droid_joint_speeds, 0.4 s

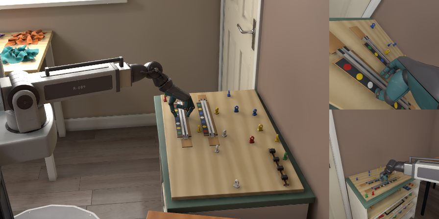R joints -6 87 32 -25 -56 27, 664 13 820, -2 -16 -99, 96 -26 2, 36, tips 15 20 122, 24 71 123, 6 71 123, -8 31 75, -18 31 66. Torso joints 543. Base. Camera 150 -1560 1793, 23 84 -50, 96 -29 -3

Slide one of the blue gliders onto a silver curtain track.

[0.00, 0.19, 0.000, 0.05, -0.18, -0.10, 0.65, 0.000, 0.008, -0.001, 0.000, 0.000, 0.000, 0.000, 0.000, 0.000, -0.001, 0.001, 0.003, -0.002, 0.003, 0.006, 0.000, 0.000, 0.000, 0.000]
